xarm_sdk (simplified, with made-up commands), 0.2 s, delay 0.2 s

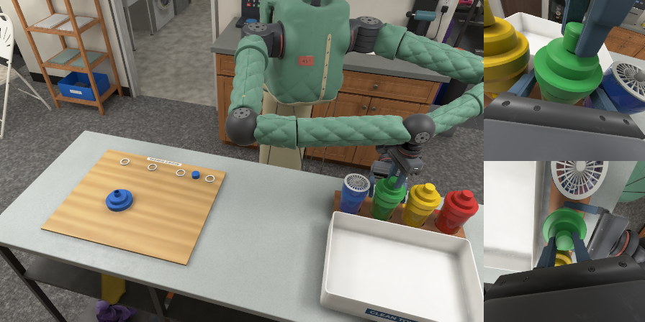R 766 79 197, 0 0 -100, -100 0 0, 31. L 764 78 117, 85 -40 -33, -42 -91 0, 92. Base. Camera 1441 -554 987, -73 14 -67, 18 98 1
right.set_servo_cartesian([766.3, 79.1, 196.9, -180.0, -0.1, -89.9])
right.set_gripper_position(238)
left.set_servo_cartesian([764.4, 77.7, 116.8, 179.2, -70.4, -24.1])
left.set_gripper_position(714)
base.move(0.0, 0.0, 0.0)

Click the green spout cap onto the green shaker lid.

right.set_servo_cartesian([765.3, 79.3, 182.3, -180.0, -0.1, -89.9])
right.set_gripper_position(11)
left.set_servo_cartesian([763.6, 77.6, 117.4, 179.1, -70.4, -24.0])
base.move(-0.1, 0.0, 0.0)
